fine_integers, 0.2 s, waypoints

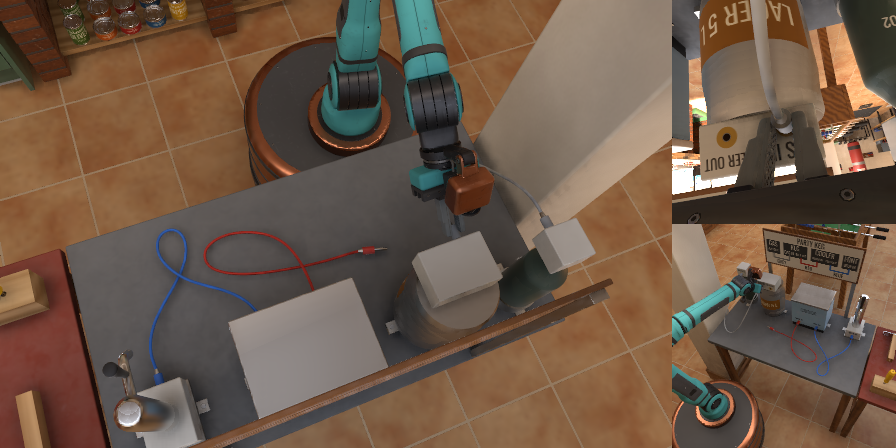R 608 -246 261, 72 -19 -66, 25 97 0, 15. Camera 724 -667 1161, -25 26 -93, 59 80 7
60769,-24567,26103,2900,22803,-1340,1532

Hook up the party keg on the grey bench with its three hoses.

61887,-24838,26078,2848,22595,-1365,11
